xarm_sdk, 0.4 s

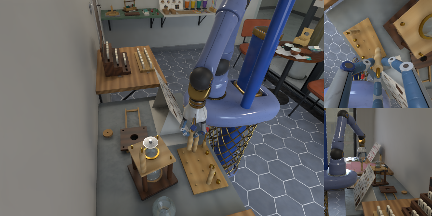R 289 308 256, 0 1 -100, 58 -81 0, 16, tips 0 -16 146, 15 9 146, -13 7 146. Base. Camera 522 784 815, -17 -75 -64, -98 20 2
arm.set_servo_cartesian([289.1, 308.1, 256.1, -179.8, -0.4, 35.6])
arm.set_gripper_position(96)
arm.move_thumb(0.0, -16.4, 145.6)
arm.move_index(14.6, 8.7, 145.8)
arm.move_middle(-13.1, 6.8, 145.9)
base.move(0.0, 0.0, 0.0)

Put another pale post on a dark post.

arm.set_servo_cartesian([384.6, 266.3, 303.6, -180.2, -0.2, 35.6])
arm.set_gripper_position(10)
arm.move_thumb(0.0, -2.7, 138.7)
arm.move_index(-3.1, -1.9, 135.0)
arm.move_middle(4.8, -3.0, 135.0)
